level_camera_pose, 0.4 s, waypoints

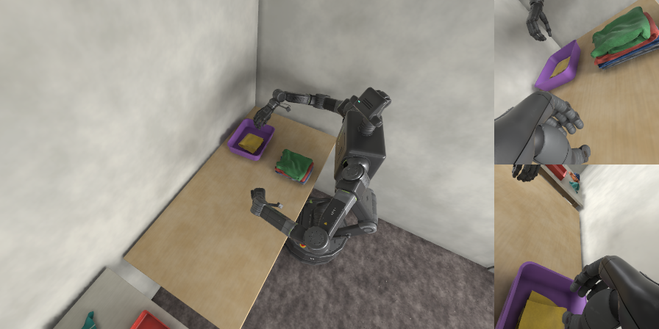R 94 1177 1195, -24 97 -5, -68 -20 -71, 29, tips 15 25 125, 21 69 126, 4 69 125, -13 69 121, -28 72 109. L 77 1260 701, 0 99 17, -3 17 -98, 24, tips 15 -27 125, 21 -66 125, 4 -67 125, -13 -67 121, -27 -69 109. Base. Camera 1383, 0 80 60, 100 0 0
R523794549476597495432480429029t500500500i500500500m500500500r500500500l500500500 L519815425500599517497517402024t500500500i500500500m500500500r500500500l500500500 B500500500

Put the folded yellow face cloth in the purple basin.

R524793547476597495431479431029m500499500 Lt500501500
